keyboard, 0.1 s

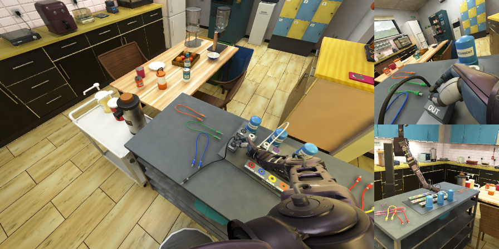R 261 691 458, -79 47 39, 44 0 90, 3, tips 14 28 104, 13 49 105, 6 38 53, -8 36 47, -19 36 43. Base. Head -20 50. Camera 758, 0 76 64, 100 0 0

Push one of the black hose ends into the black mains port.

> d1 s1 k2 l3 x3
